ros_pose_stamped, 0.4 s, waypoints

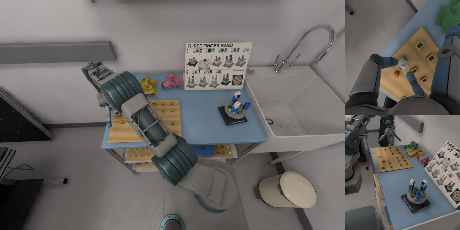R 498 482 79, 0 0 -100, 0 -100 0, 36, tips 0 -28 157, 124 0 138, 0 28 157, -124 0 138. Base. Head -2 57. Camera 10 161 731, 55 -2 -83, -3 -100 0
pose: {position: {x: 0.4984, y: 0.4820, z: 0.0789}, orientation: {x: 1.000, y: 0.001, z: 0.001, w: 0.001}}
gripper: {position: 0.0363}
thumb: {thumb_x: 0.0000, thumb_y: -0.0276, thumb_z: 0.1572}
index: {index_x: 0.1238, index_y: 0.0000, index_z: 0.1384}
middle: {middle_x: 0.0000, middle_y: 0.0277, middle_z: 0.1571}
ring: {ring_x: -0.1239, ring_y: 0.0000, ring_z: 0.1383}
base: {forward: 0.0000, left: 0.0000, turn_left: 0.000}
head: {pan: -0.033, tilt: 0.987}

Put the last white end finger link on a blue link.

pose: {position: {x: 0.4994, y: 0.4808, z: 0.0531}, orientation: {x: 1.000, y: 0.001, z: 0.001, w: 0.001}}
gripper: {position: 0.0368}
thumb: {thumb_x: 0.0000, thumb_y: -0.0283, thumb_z: 0.1572}
index: {index_x: 0.1231, index_y: 0.0000, index_z: 0.1387}
middle: {middle_x: 0.0000, middle_y: 0.0278, middle_z: 0.1570}
ring: {ring_x: -0.1241, ring_y: 0.0000, ring_z: 0.1380}
base: {forward: 0.0001, left: 0.0000, turn_left: 0.000}
head: {pan: -0.036, tilt: 0.985}
